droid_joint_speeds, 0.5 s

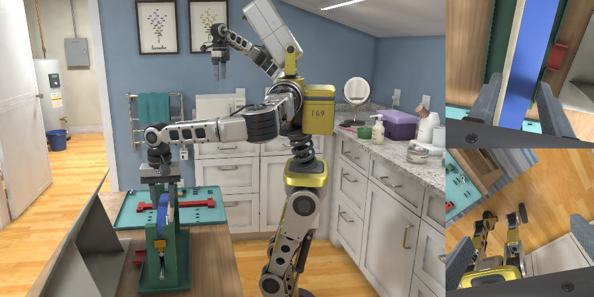R joints 125 50 -87 98 -62 115 -125, 380 -238 481, 0 0 -100, 0 -100 0, 110. L joints 84 89 -92 95 -91 82 -64, 360 507 188, 0 0 -100, 94 34 0, 40. Torso joints 466. Base. Camera -62 1388 635, 25 -93 -28, -97 -25 -2

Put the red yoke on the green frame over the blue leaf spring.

[0.00, 0.00, 0.00, 0.00, 0.00, 0.00, 0.00, 0.00, 0.15, -0.03, 0.22, 0.09, 0.04, 0.36, 0.29, 0.60, 0.000, 0.000, 0.000, 0.000]
